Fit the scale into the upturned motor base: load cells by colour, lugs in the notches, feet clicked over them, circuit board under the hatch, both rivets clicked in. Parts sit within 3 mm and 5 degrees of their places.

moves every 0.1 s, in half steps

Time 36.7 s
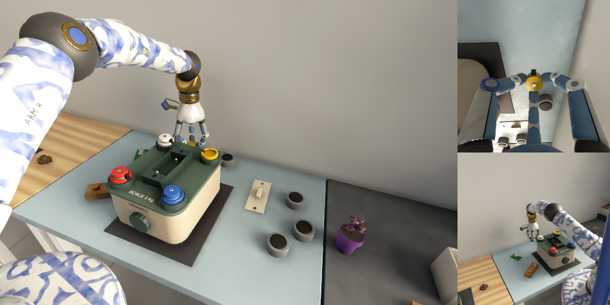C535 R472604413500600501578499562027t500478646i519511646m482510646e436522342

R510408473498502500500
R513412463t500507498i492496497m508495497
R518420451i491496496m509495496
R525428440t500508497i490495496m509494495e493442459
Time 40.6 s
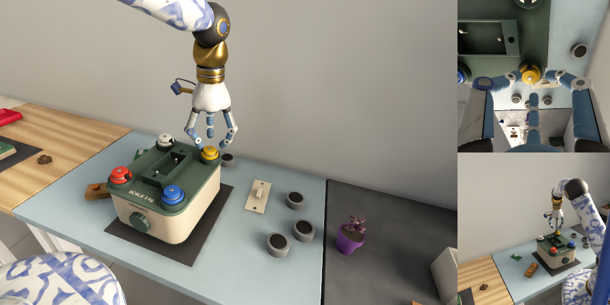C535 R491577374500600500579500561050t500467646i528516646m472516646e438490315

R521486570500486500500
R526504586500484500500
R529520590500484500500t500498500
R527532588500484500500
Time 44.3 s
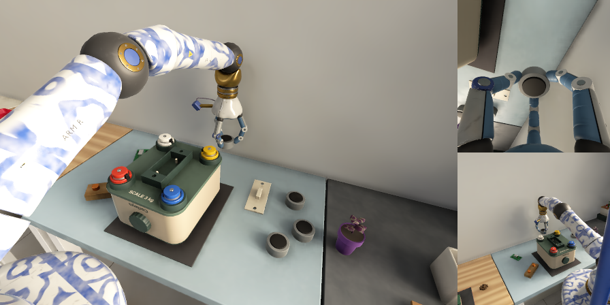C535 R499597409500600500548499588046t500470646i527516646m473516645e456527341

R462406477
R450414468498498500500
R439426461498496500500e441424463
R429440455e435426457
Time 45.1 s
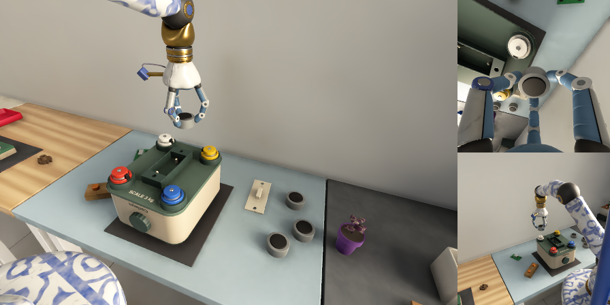C535 R469572390500600501543499590046t500470646i527516646m473516645e432494321

R431492457
R448496468498498500500
R466498477498496502500
R483500489
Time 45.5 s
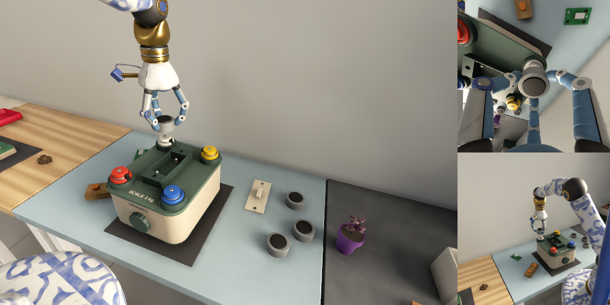C535 R458571383500600500541500591046t500470646i527516646m473516645e427488312

R494500498500500500500
Ri472484485m527482485
hold
R502502500
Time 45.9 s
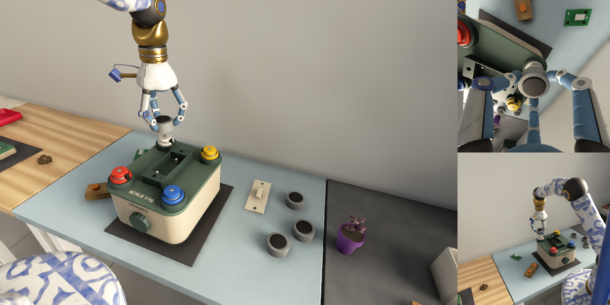C535 R458572383500600500541500591046t500470646i526516646m473516645e427487311

R502514500
R500524500
R500528500
R502528500
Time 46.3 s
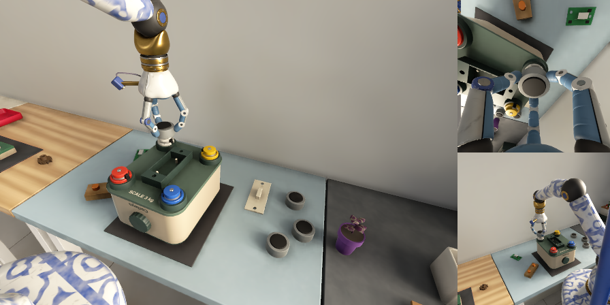C535 R458577383500600500541500591046t500470646i526516646m473516645e427488312

R502524500
R500518500
R500514500
R500512500
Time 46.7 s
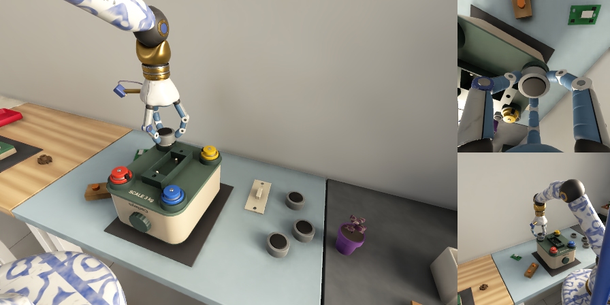C535 R458581383500600500541500591046t500470646i526516646m473516645e427489314

R500512500
R500512498
R500514500
R500518500
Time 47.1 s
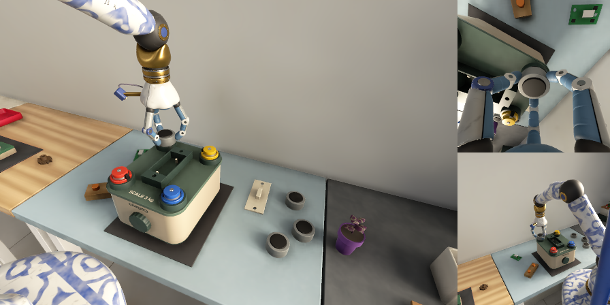C535 R458582383500600500541499591046t500470645i526516645m473516645e427490315

R500522500
R500524500m528484486
hold
hold
R500512500
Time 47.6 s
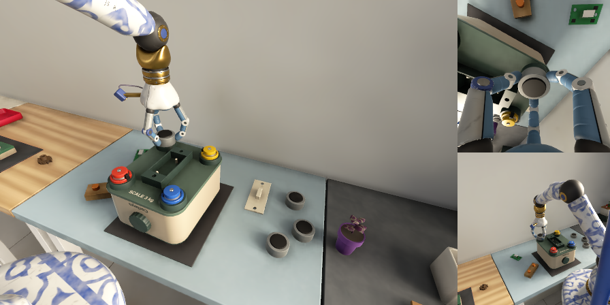C535 R458583383500600501541499591046t500470645i526516645m473516645e427490315

R500502500
R500498500
R500496500
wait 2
Rt500512496i485491494m515491494
Rt500501500i499500500m501500500
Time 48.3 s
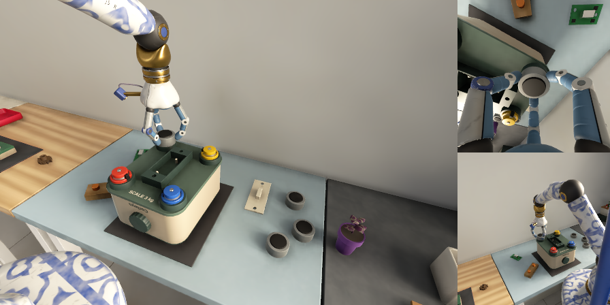C535 R458582383500600500541500591047t500469645i527516645m472516646e427490314

Rt500499500i501500500m499500500
Rt500499500i501501500m499501500
Rt500498500i501501500m499501500
Rt500498500i502501500m499501500
Rt500497500m498501500
Rt500498500i502501500
Rt500498500i502501500m498501500
Rt500498500i503501500m498501500
hold
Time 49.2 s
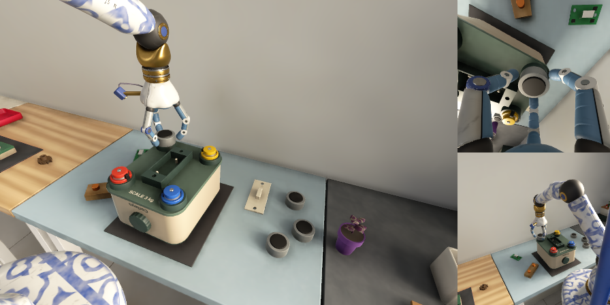C535 R458582383500600500541500591059t500463646i532519646m468519646e427490314

Rt500498501i502500501
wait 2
R502482500
R504464498t500499500i501501500m498501501
R523454494e503494490
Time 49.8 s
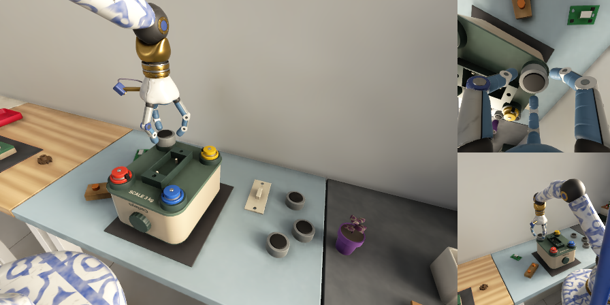C535 R459578383500600500541500591061t500461647i534519647m467519646e427489313

R547456489500502500500
R573472485
R594488481500502500500
R602498480500502500500
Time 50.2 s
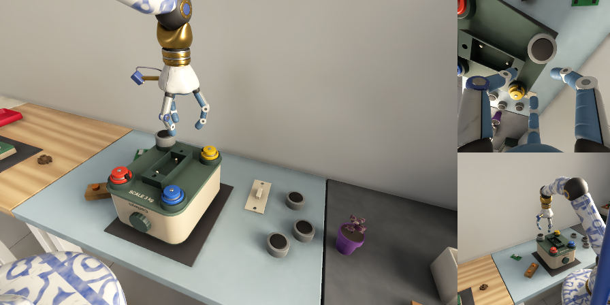C535 R474572380500600500543500591064t500460647i534520647m466520647e433489313

R602502480500502500500
R602504480500504500500
R602508480
R600510479500502498500
